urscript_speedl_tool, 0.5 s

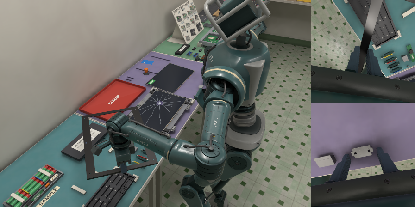R 330 923 1479, 1 100 1, 47 -1 88, 58. L -122 757 622, 0 100 0, -27 0 96, 16. Base. Camera 937, 0 60 80, 100 1 0

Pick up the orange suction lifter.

speedl(in_tool([0.028, -0.005, -0.082, 0.00, 0.04, 0.00]), a=5) # right
rq_move(121) # right
speedl(in_tool([0.000, 0.000, 0.000, 0.00, 0.00, 0.00]), a=5) # left
rq_move(255) # left
set_base([0.000, 0.000, 0.000])
